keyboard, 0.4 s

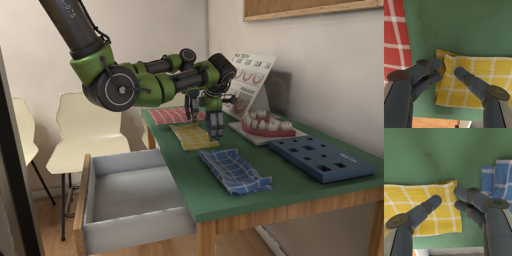R 59 327 960, 0 100 0, 29 0 -96, 18, tips 0 -18 146, 12 17 146, -12 17 147. L -8 327 1190, 0 100 0, 29 0 -96, 18, tips 0 18 146, 12 -17 147, -12 -17 147. Base. Camera 1147, -1 30 95, 100 4 0

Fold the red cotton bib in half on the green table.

R> d3 r8 s9 z16 thumb 0 -11 0 index 0 11 -1 middle 0 11 0 L> a2 r9 w10 z16 thumb 0 11 0 index 0 -11 0 middle 0 -11 0
